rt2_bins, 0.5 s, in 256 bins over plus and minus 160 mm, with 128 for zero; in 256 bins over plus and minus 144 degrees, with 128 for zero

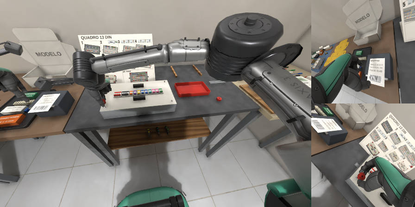R 496 161 103, 0 0 -100, 96 29 0, 19, tips 16 29 124, 23 63 126, 6 63 125, -10 43 56, -22 42 51. L 524 438 150, 0 0 -100, -82 -58 0, 32, tips 15 -14 125, 15 -79 125, 6 -44 74, -10 -40 66, -21 -39 60. Base. Head -9 38. Camera 144 -12 425, 69 -12 -72, -15 -99 2

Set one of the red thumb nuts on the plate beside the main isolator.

0 128 131 125 128 128 128 246 128 128 128 128 128 128 128 128 128 128 128 128 128 128 128 128 128 128 128 128 128 168 128 128 128 128 128 128 128 128 128 128 128 128 128 128 128 128 128 128 128 128
